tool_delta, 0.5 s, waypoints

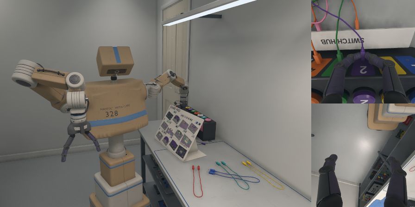R -314 429 812, 0 100 0, 80 0 60, 126, tips 0 -74 146, 0 74 147. L 246 592 1829, 0 100 0, -29 0 96, 4, tips 0 10 144, 0 -10 145. Base. Camera 699, 0 25 97, 100 0 0

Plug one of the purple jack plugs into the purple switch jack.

R500499500i500500500 L486500499500500500496t500468478i500546463 B500500500
